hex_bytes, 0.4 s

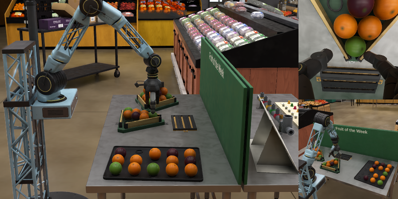R 16 738 2338, 0 100 0, -1 0 100, 63, tips 0 -44 176, 30 106 170, 0 42 178, -30 106 170. Base. Camera 845, 0 28 96, 100 1 0

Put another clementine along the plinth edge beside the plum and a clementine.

7F13A27C28007F59D48DE80080080080087479E8008008008008767A1800800800
